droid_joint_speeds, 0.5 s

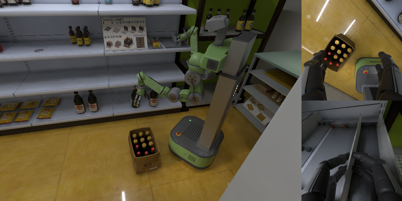R joints 27 13 76 70 136 134 -133, 581 -430 949, 75 -28 -60, -44 -89 -13, 0, tips 16 -7 144, 18 8 142, -18 6 141, -18 -9 147. L joints 13 -17 81 49 59 -147 136, 485 288 587, 0 0 -100, -1 -100 0, 126, tips 19 74 147, 18 -74 147, -18 -74 147, -18 74 147. Torso joints 373. Base. Camera -294 1177 1489, 48 -63 -60, -78 -62 3

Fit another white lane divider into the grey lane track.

[0.00, 0.00, 0.00, 0.00, 0.00, 0.00, 0.00, 0.86, 0.004, -0.027, 0.012, 0.000, 0.016, 0.009, 0.000, 0.013, 0.008, 0.000, -0.040, 0.005, 0.00, 0.00, 0.00, 0.00, 0.00, 0.00, 0.00, 0.00, 0.000, 0.000, 0.000, 0.000, 0.000, 0.000, 0.000, 0.000, 0.000, 0.000, 0.000, 0.000, 0.000, 0.000, 0.000, 0.000]
